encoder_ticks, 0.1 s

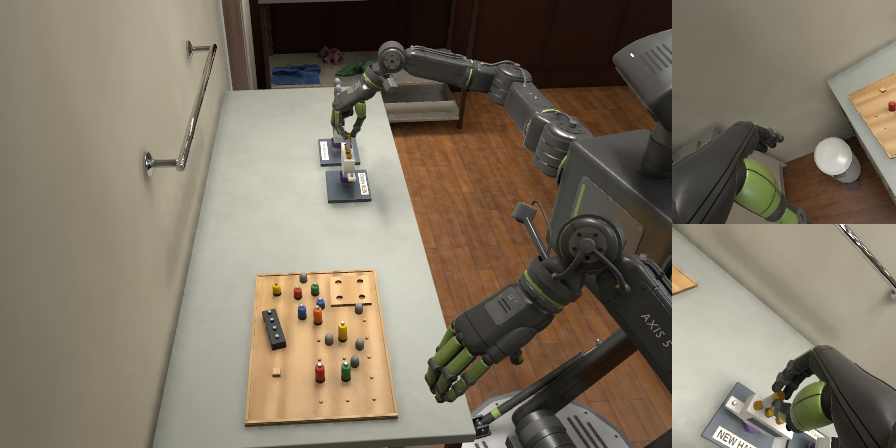R joints 98 103 -85 84 92 -65 -10, 354 -657 197, 0 -1 -100, 98 -19 0, 5, tips 15 37 124, 24 57 125, 6 57 125, -10 43 56, -22 42 51. L joints 99 53 -61 114 77 -101 55, 455 222 336, 0 0 -100, -100 0 0, 96, tips 15 12 123, 21 -106 124, 4 -106 125, -13 -107 122, -28 -104 102. Torso joints 340. Base. Camera 758 646 949, -21 -76 -61, -96 28 -1
3159,3226,1080,3002,3100,1306,1937,5,15,37,124,24,57,125,6,57,125,-10,43,56,-22,42,51,3175,2657,1349,3345,2927,893,2675,96,15,12,123,21,-106,124,4,-106,125,-13,-107,122,-28,-104,102,340,0,0,2048

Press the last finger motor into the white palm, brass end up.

3156,3197,1088,2854,3147,1293,1806,0,16,47,120,23,51,123,6,52,123,-10,43,55,-22,42,51,3175,2657,1350,3344,2927,893,2674,96,15,12,123,21,-106,124,4,-106,125,-13,-107,122,-28,-104,102,340,0,0,2048
